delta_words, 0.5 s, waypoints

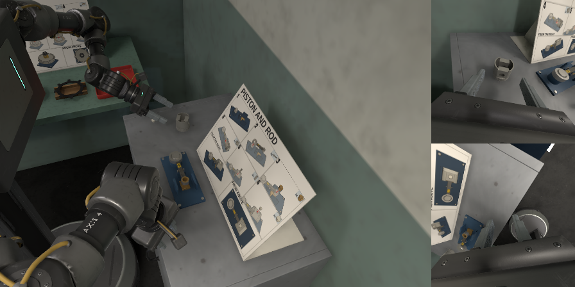R -87 765 373, 16 98 15, -47 21 -86, 40. L -143 834 885, 86 49 -13, -15 0 -99, 76. Camera 898, 3 75 66, 100 -4 0

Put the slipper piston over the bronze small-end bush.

R right 0 L right 29 down 20 near 6 ccw 1 tipright 1
